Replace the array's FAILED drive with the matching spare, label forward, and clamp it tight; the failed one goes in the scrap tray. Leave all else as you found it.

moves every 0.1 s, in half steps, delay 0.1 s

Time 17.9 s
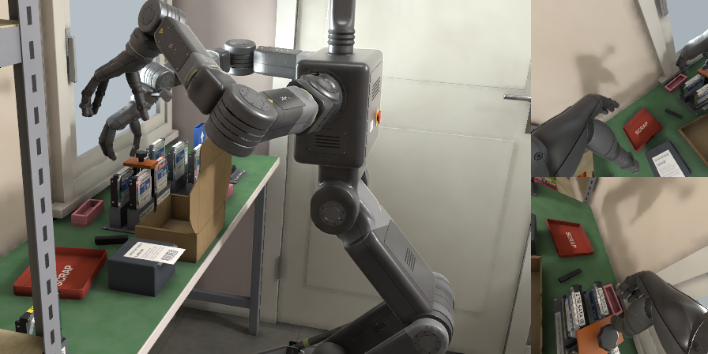C519 R412625642500600500415500447037t512524623i521576625m504577625r487576622l472579610e484568714 L426578566500600500597500477096t515512623i521394624m504394625r487393622l472396602e492562503

R535500535t503492501
R517500545t500491501e519492536
R500500544t496491501
R482500540t494493500
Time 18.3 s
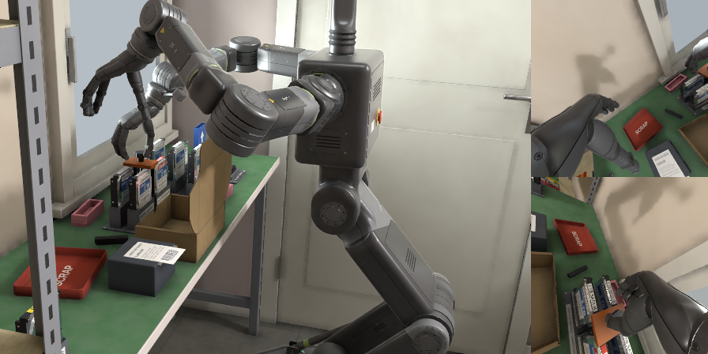C519 R419625646500600500415500447042t522520624i521576625m504577625r487576622l472579610e488566721 L426578566500600500597500477096t515512623i521394624m504394625r487393622l472396602e492562503

R469500527t493498500
R461498509t493502499
R463498489t495504500
R471496472t498505500
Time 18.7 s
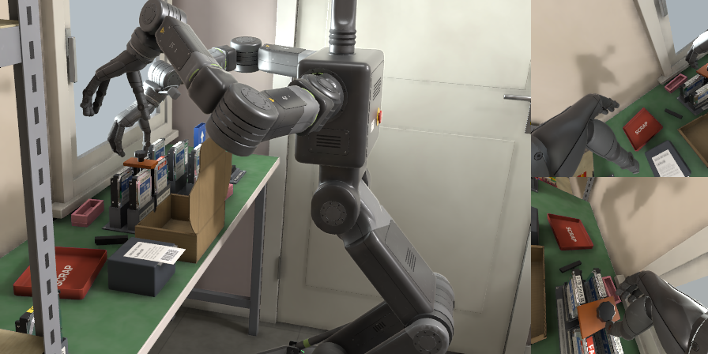C519 R414625651500600500415500447050t515511625i521576625m504577625r487576622l472579610e488567721 L426578567500600500597500477096t515512623i521394624m504394625r487393622l472396602e492562503

R487498462t500505500
R509496459t503505500
R530498464t505505500
R545498478t508501500
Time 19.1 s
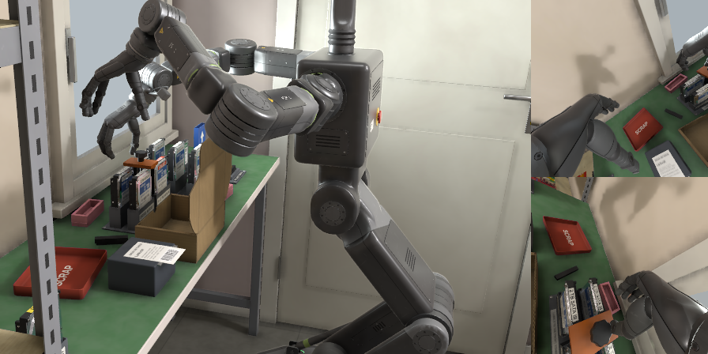C519 R409625645500600500415500447044t508518624i521576625m504577625r487576622l472579610e484568714 L426578566500600500597500477096t515512623i521394624m504394625r487393622l472396602e492562503

R551500500t508496501
R544500523t506492501
R530500538t502491501
R511500545t499493501
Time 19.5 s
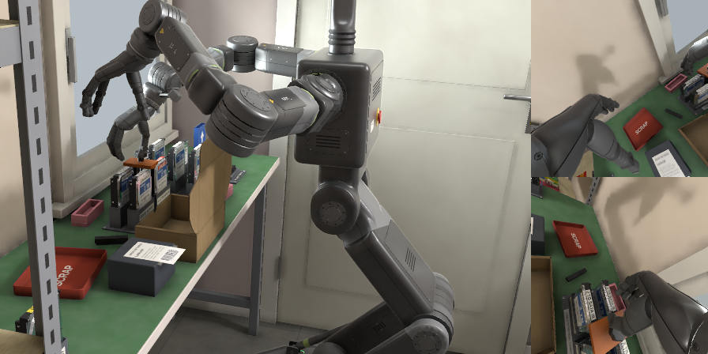C519 R417625642500600500415500447039t518522624i521576625m504577625r487576622l472579610e486566718 L426578566500600500597500477096t515512623i521394624m504394625r487393622l472396602e492562503

R493500542t497495500
R477500533t497498500
R468500517t497501500
R462498500
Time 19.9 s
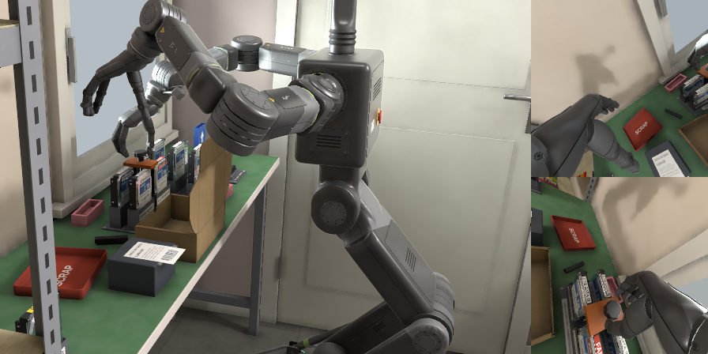C519 R417625651500600500415500447049t517513624i521576625m504577625r487576622l472579610e488566723 L426578567500600500597500477096t515512623i521394624m504394625r487393622l472396602e492562503

R467496484t498503500
R478496467t500504500
R495498460
R516498459t502503500
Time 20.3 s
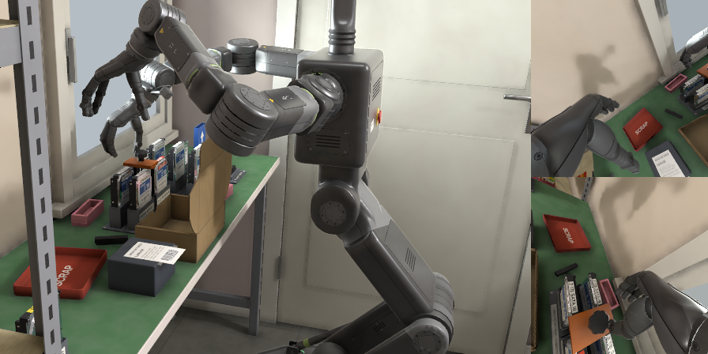C519 R410625648501600500415500447046t513515624i521576625m504577625r487576622l472579610e485568717 L426578566500600500597500477096t515512623i521394624m504394625r487393622l472396602e492562503

R534498469t504500500
R545498489t504497500
R544498512
R537498530t500495501
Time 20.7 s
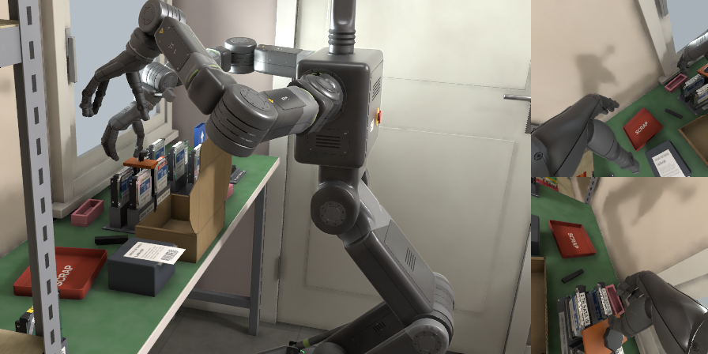C519 R414625641500600500415500447040t516522624i521576625m504577625r487576622l472579610e485566715 L426578566500600500597500477096t515512623i521394624m504394625r487393622l472396602e492562503

R526498540t498496501
R521500544t497497500
R520500535t497499500
R515498520t498501500
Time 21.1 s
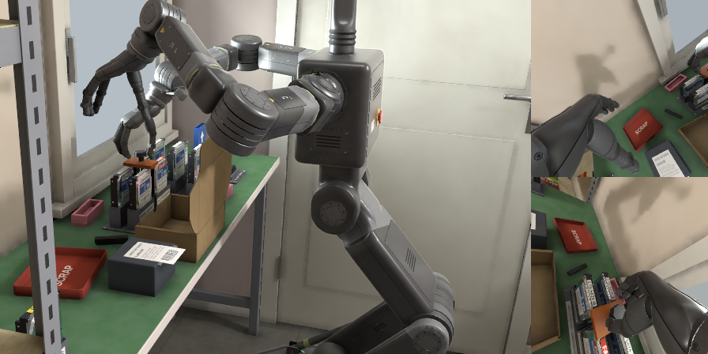C519 R420625648500600500415500447045t516516625i521576625m504577625r487576622l472579610e489566723 L426578567500600500597500477096t515512623i521394624m504394625r487393622l472396602e492562503

Rt499501500e504492505
hold
hold
hold
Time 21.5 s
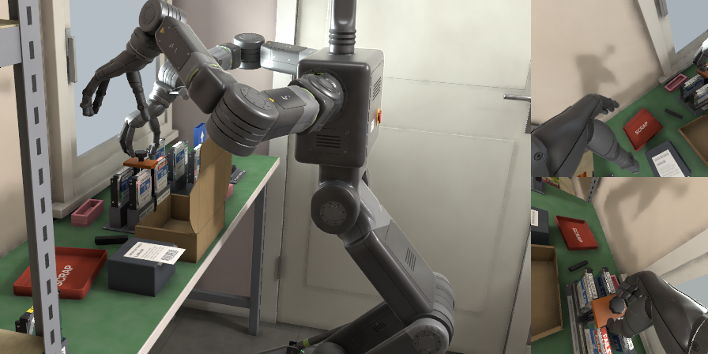C519 R422625650500600500415500447045t515517625i521576625m504577625r487576622l472579610e490565725 L426578566500600500597500477096t515512623i521394624m504394625r487393622l472396602e492562503

Rt500501500
hold
R499496503
hold
R501498502
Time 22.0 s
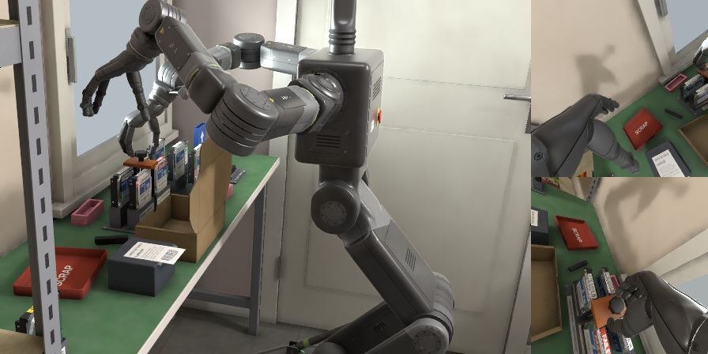C519 R421625650500600500415500447044t515517625i521576625m504577625r487576622l472579610e490565725 L426578566500600500597500477096t515512623i521394624m504394625r487393622l472396602e492562503

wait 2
R504500501t500502499r500498500
Rt500507499i500494500m500494500r500493500l500495500
R504500499t500512500i500489500m500489500r500488500l500489500
Ri500489500m500489500r500494500
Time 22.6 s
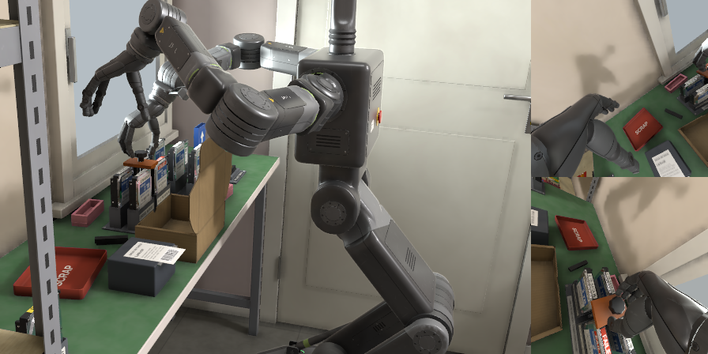C519 R421625650500600500415500447040t515520624i521574625m504575625r487574622l472578610e490565725 L426578566500600500597500477096t515512623i521394624m504394625r487393622l472396602e492562503

Rt500501500i499500500m500501500r500497500l501495500
Rt501508497i499497498m500501499
Rt502517494i500493497m500499498
R503498503t502519494i500490497m500496498
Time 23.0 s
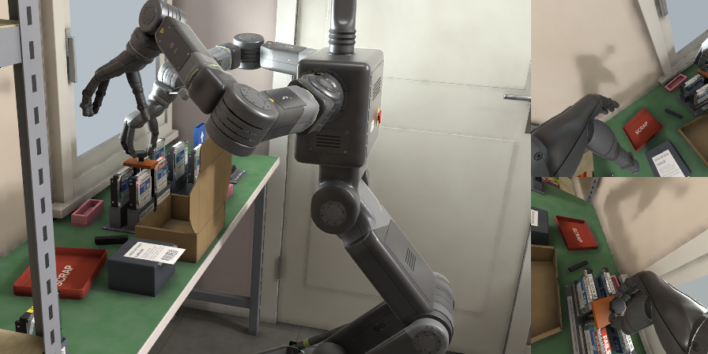C519 R421625650500600500415500447029t515526624i521570625m504570625r487567622l473569610e490565725 L426578566500600500597500477096t515512623i521394624m504394625r487393622l472396602e492562503

R503496501t501518495i500487497m500493498
R503494501t501516495r500498500l500498500
R503492501m500492498
R503490501t502517495i499487497r500498500l500498500
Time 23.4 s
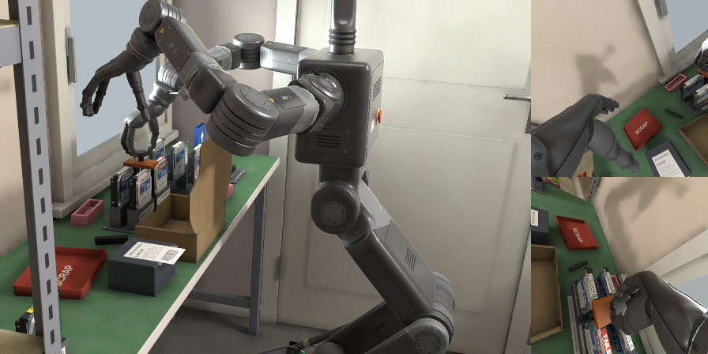C519 R422625650500600500415500447026t515529623i521569625m504570625r487566622l473568610e490565725 L426578566500600500597500477096t515512623i521394624m504394625r487393622l472396602e492562503

hold
hold
hold
R503488501 Lt500498501i500502501m500503500r500503500l500502501
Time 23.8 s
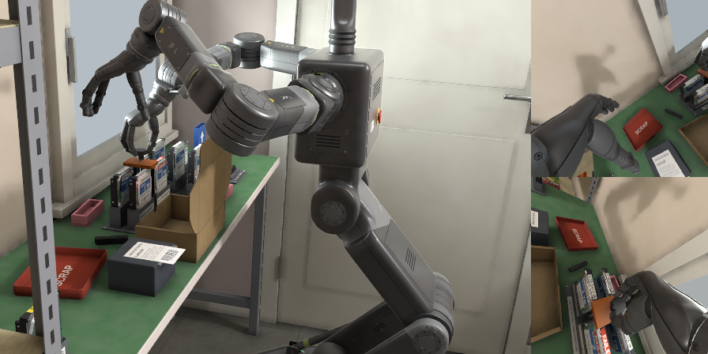C519 R422624650500600500415500447026t515528623i521568625m503570625r487564622l473567610e490564725 L426578566500600500597500477096t515512623i521394624m504394625r487393622l472396602e492562503

R503478501 Lt500496501i500505501m500505500r500505500l500503502
R503462503 Lt500496501m500505500r500505500
R507456508 Lt500495501i500502501m500501500r500503500l500502501
R520458533501504502500 Lt500489502i500504501m500502500
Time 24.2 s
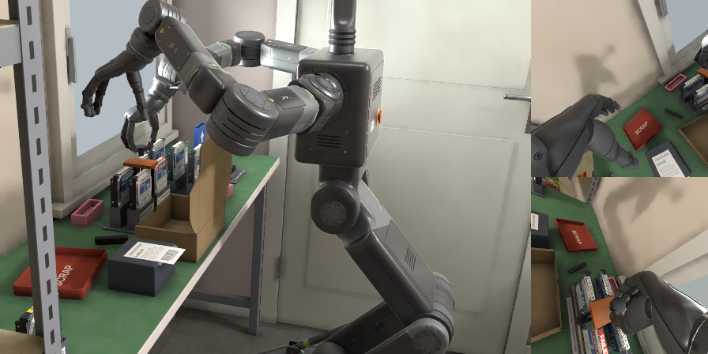C519 R422620650500600500415500447026t515528623i521568625m503569625r487564622l473567610e490562725 L426578566500600500597500477095t515508624i521399625m504398625r488398622l472398604e492562503

R538470563500506500500 Lt500499500i500501500
R553488588500510500500
R558500596500510500500 L504498505
R561506598500510500500 L502506518
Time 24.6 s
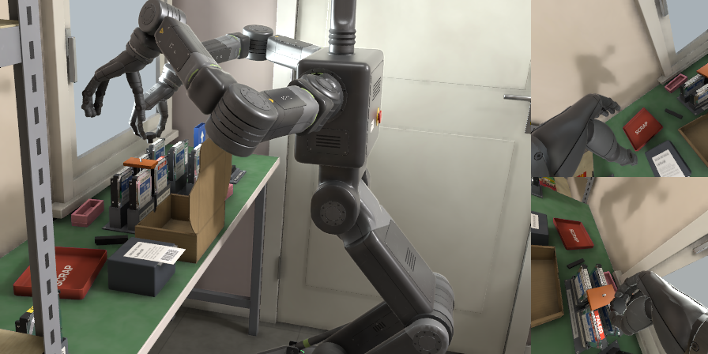C519 R428614661500600500413500451026t515528623i521568625m503569625r487564622l473567610e498559735 L426578566500600500597500477089t515504625i521401626m504400625r488399622l472399604e492562503

R558508596499510498500e579498572 L500516536
R559508598499510498500 L497530560
R559508600500510500500 L495540580
R559508600500510500500 L494548595
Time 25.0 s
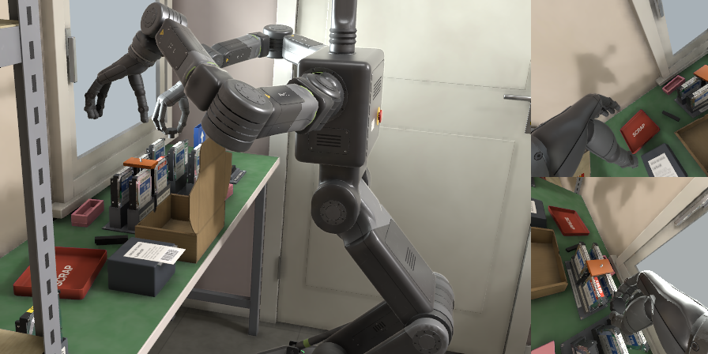C519 R440616680500600500410500457026t515528623i521568625m503569625r487564622l473566610e514559750 L426581573500600500597500477091t515506624i521400625m504400625r488399622l472399604e489560505

R559508600500510500500 L494550601
R559508598499510498500 L494550601
R558508596501510497500 L494550601
R554506591501510497500 L494552601e429486571
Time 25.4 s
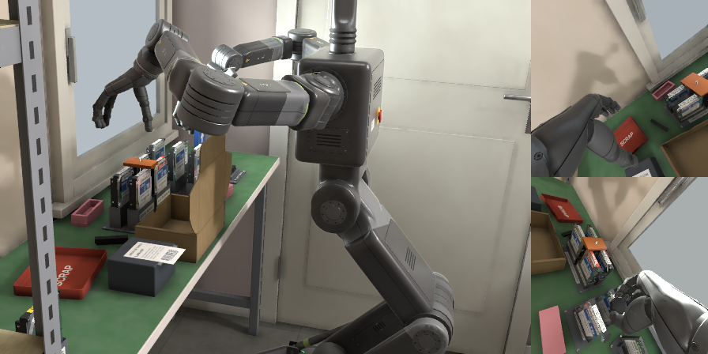C519 R452618700499600499407499464026t515528623i521568625m503569625r487564622l473566610e535563761 L424592593500600500597500477091t515506624i521400625m504400625r488399622l472399604e476557514

R550506585500510500500e589510519 L492552602e430486579
R539504565500508500500 L492550600e433492584
R527500544 L494550601e437500587
R515500518 L494552599e441508594
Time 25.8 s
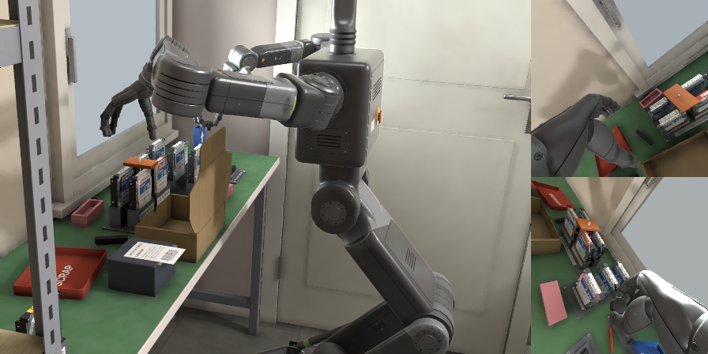C519 R462619717499600500404499471026t515528623i521568625m503569625r487564622l473566610e553565765 L423602614500600500597500477091t515506624i521400625m504400625r488399622l472399604e462554529

R504498507 L494554599e446512596
L491552598
L492552596
L496548582
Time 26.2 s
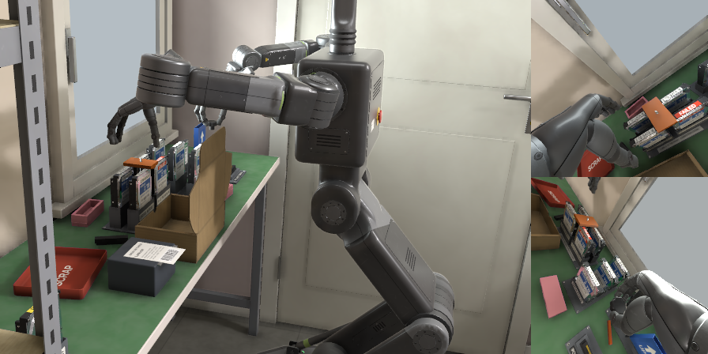C519 R464620720500600500404500471026t515528623i521568625m503569625r487564622l473566610e556565765 L422614634500600500597499477091t515506624i521400625m504400625r488399622l472399604e451557549

L498546562
L499546534
L499546515e494520525
L501544502
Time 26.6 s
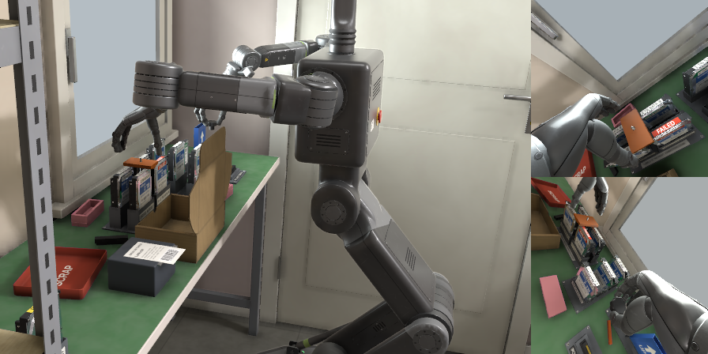C519 R464620720500600500404500471026t515528623i521568625m503569625r487564622l473566610e556565765 L421624648500600500597500477091t515506624i521400625m504400625r488399622l472399604e447562563

L500536500
R501498497 L501522497
hold
hold
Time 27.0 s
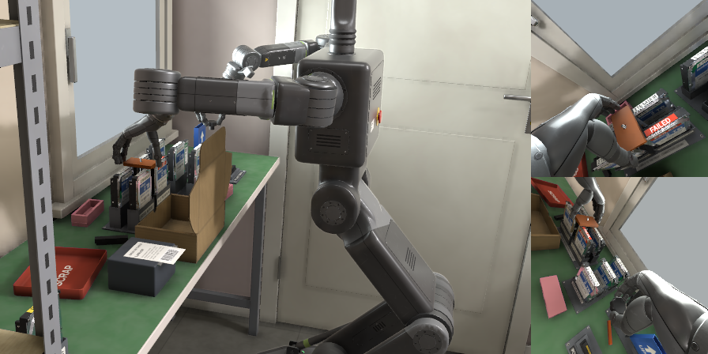C519 R464620720500600500404500471026t515528623i521568625m503569625r487564622l473566610e556565765 L421632649500600500597500477091t515506624i521400625m504400625r488399622l472399604e446566565

L503498497
hold
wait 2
R502498493 L501498496
Rt501518495 L500498494
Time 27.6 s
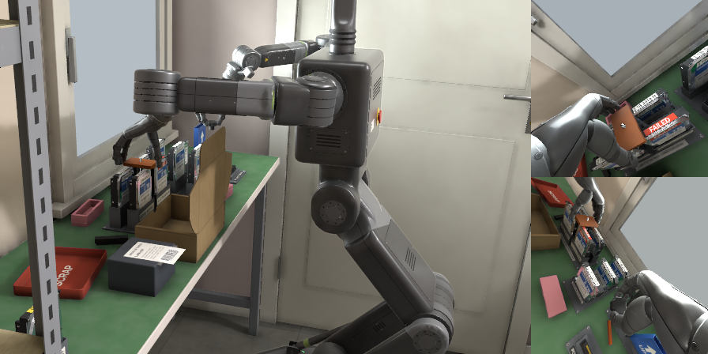C519 R464620720500600500404500471026t515528623i521568625m503569625r487564622l473566610e556565765 L421632649500600500597500477091t515506624i521400625m504400625r488399622l472399604e446566565

hold
hold
hold
Lt500495500i500504500m500505500r500504500
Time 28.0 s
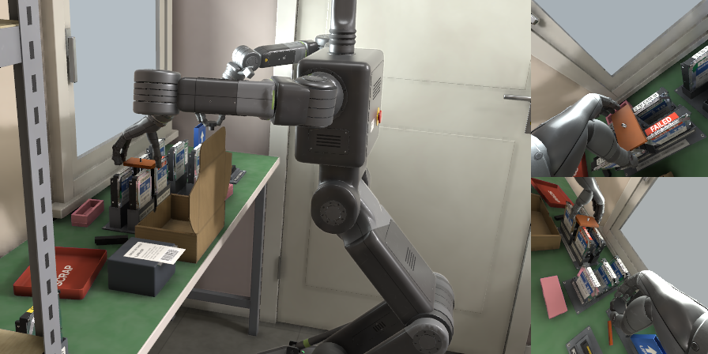C519 R464620720500600500404500471026t514528624i521568625m503569625r487564622l473566610e556565765 L421632648500600500597500477091t515506624i521400625m504400625r488399622l472399604e446566564

Lt500490500i500510500m500510500r500510500l500504502
L501498497t500489500i500511500m500512500r500512500l500505503
Lt500497500i500501500m500501500r500505500l500507503
Lt500490501i500503501m500501500r500501500
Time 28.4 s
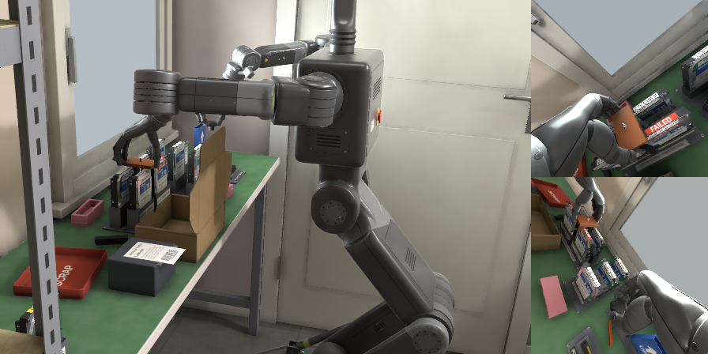C519 R464620720500600500404500471026t514528624i521568625m503569625r487564622l473566610e556565765 L421632648500600500597500477077t516499624i521407625m504407625r488408622l472402606e446566564

R501496497 Lt500480501i500508501m500503500
R506496500500502500500 L501492497t500478500i500511501m500505500
R517494507500506500500 L499476498t501478499i500514500m500509499r500501500l500498499
R533490516500512500500 L500462494t501479499r500502500l500499500
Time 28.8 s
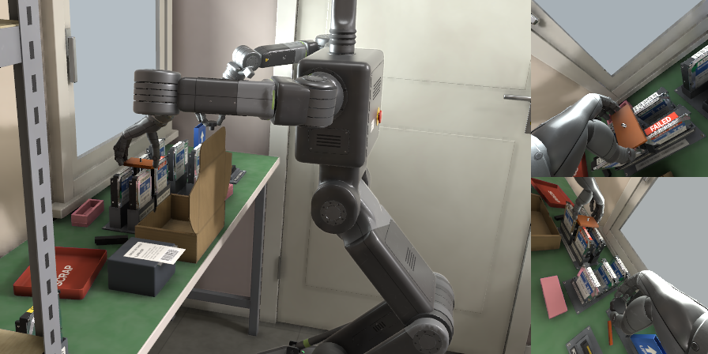C519 R464620720500600500404500471026t514528624i521568625m503569625r487564622l473566610e556565765 L421632648500600500597500477075t515496625i521406626m504406625r488410622l473411609e446566564

R549486528500518500500 L499454484m500509500
R565484537500524500500 L496462463i499513501m500508500
R578482543500528500500 L490478438e515482444
R581480545500528500500 L486496429
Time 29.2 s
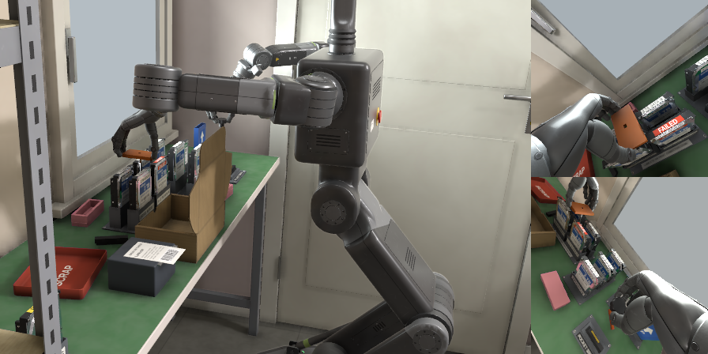C519 R473618725500600500402500482026t514528624i521568625m503569625r487564622l473566610e568567765 L420624645500600500597500477075t516496625i521407625m504407625r488411622l473410609e447563560

R573482541502526499500 L488514439
R561486536502522499500 L491526461
R545490527499516498500 L496532482
R529492518499510498500 L498530494
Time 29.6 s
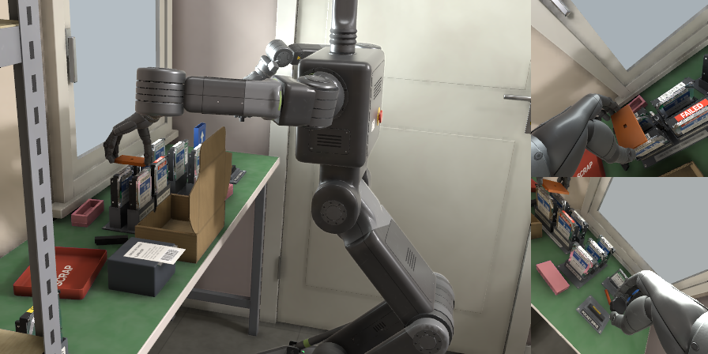C519 R488615734499600500400499501026t514528624i521568625m503569625r487564622l473566610e586571761 L418626634500600500597500477075t516496625i521407626m504407625r488411622l473410609e450563550

R513496506
hold
hold
R499498498
